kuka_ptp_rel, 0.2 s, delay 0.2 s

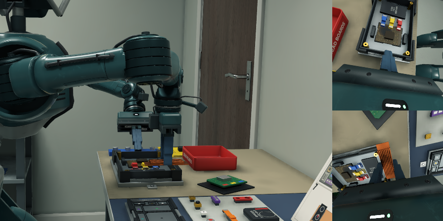R joints 103 38 -104 115 -83 80 -105, 396 -124 75, 0 0 -100, 1 -100 0, 29. L joints 74 68 -89 124 109 -47 -48, 357 128 46, 0 -70 -72, -100 0 -1, 0. Torso joints 282. Base. Camera 160 -1318 371, 19 97 -14, 98 -19 3

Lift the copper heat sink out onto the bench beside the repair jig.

R: PTP_REL {A1 -2.80, A2 0.55, A3 -1.54, A4 -0.41, A5 -3.27, A6 -2.30, A7 -0.43}
R: GRIP(19.5)
L: PTP_REL {A1 0.01, A2 -0.01, A3 -0.01, A4 0.03, A5 -0.05, A6 0.01, A7 0.06}
L: GRIP(0.2)
